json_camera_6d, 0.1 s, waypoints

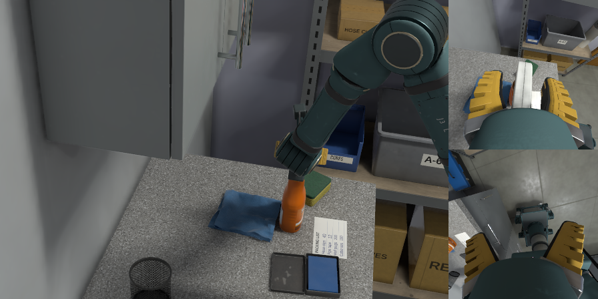R 674 -23 1468, -5 81 59, 95 22 -22, 87. L 165 7 1457, 13 0 99, 98 15 -13, 60. Camera 1058, 5 -81 -59
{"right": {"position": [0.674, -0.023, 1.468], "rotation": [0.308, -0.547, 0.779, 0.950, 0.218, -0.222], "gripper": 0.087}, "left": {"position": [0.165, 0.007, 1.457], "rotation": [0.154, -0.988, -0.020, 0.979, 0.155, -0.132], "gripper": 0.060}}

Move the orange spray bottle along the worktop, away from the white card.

{"right": {"position": [0.674, -0.023, 1.468], "rotation": [0.308, -0.547, 0.779, 0.950, 0.218, -0.222], "gripper": 0.087}, "left": {"position": [0.165, 0.007, 1.457], "rotation": [0.154, -0.988, -0.023, 0.978, 0.155, -0.136], "gripper": 0.020}}
